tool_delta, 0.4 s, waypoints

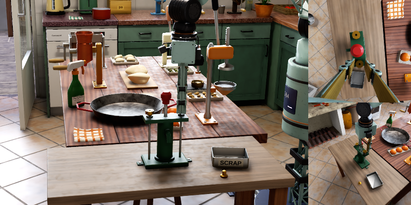R 106 579 1744, 0 100 0, 6 0 100, 42. Camera 1562, 0 31 95, 100 -1 0

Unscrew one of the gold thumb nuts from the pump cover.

R500500500500500560470
